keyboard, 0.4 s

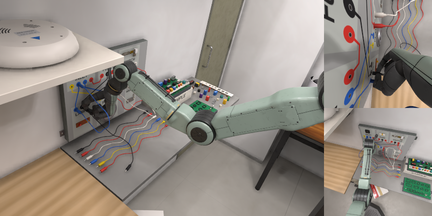R -236 616 837, -87 46 -18, 39 86 32, 0, tips 21 42 128, 26 66 132, 8 54 76, -13 52 68. Base. Camera 790, 7 55 83, 99 -13 0

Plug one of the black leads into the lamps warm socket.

> a2 w1 thumb 2 15 -9 index 3 -13 -11 middle 0 1 0 ring -1 0 0
